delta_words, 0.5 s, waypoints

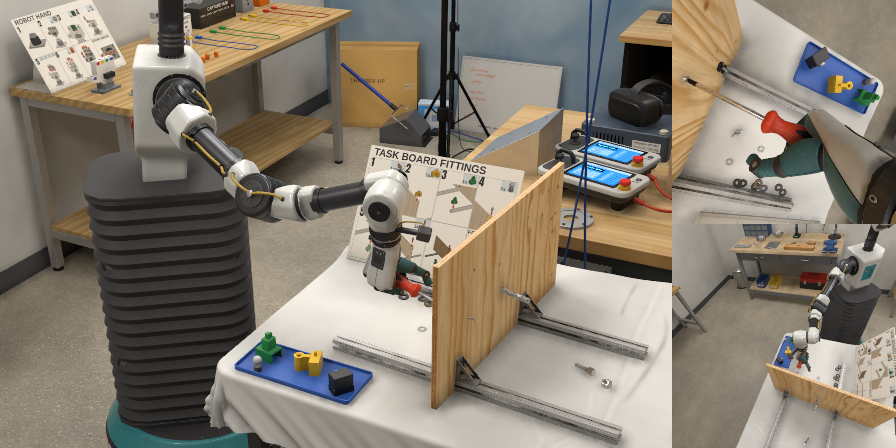R 113 968 1678, 47 73 51, -54 69 -49, 0, tips 53 16 119, 18 28 73, 5 34 68, -10 34 62, -24 37 53. Base. Camera 1853, -1 44 90, 100 3 0

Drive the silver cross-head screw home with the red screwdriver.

R right 9 up 15 away 4 tipaway 15 cw 5 tipright 10 open 1t500500500i500500500m501502497r501503495l502501500 B500500500
